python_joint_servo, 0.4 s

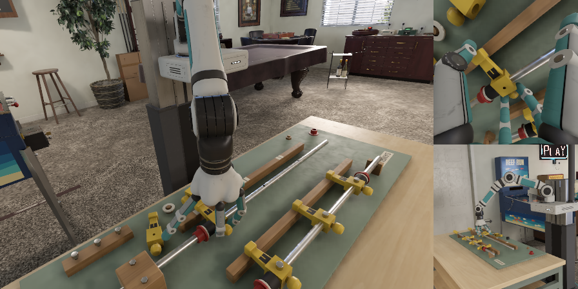R joints 35 60 76 -1 46 -34, 569 -354 57, -5 2 -100, 100 -1 -5, 75, tips 0 -87 146, 113 -37 129, 16 19 150, -17 19 150, -112 -36 130. Torso joints 771. Base. Camera 865 -600 452, -67 58 -47, 67 74 -6
arm.servo_j([0.605, 1.056, 1.335, -0.010, 0.801, -0.592])
arm.gripper.move(0.075)
arm.move_thumb(0.000, -0.087, 0.146)
arm.move_index(0.113, -0.037, 0.129)
arm.move_middle(0.016, 0.019, 0.150)
arm.move_ring(-0.017, 0.019, 0.150)
arm.move_little(-0.112, -0.036, 0.130)
torso.move(0.771)
base.move(0.000, 0.000, 0.000)

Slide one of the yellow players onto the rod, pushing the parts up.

arm.servo_j([0.616, 1.048, 1.350, 0.009, 0.770, -0.618])
arm.gripper.move(0.060)
arm.move_thumb(0.000, -0.085, 0.146)
arm.move_middle(0.008, 0.015, 0.148)
arm.move_ring(-0.011, 0.016, 0.148)
arm.move_little(-0.112, -0.036, 0.129)
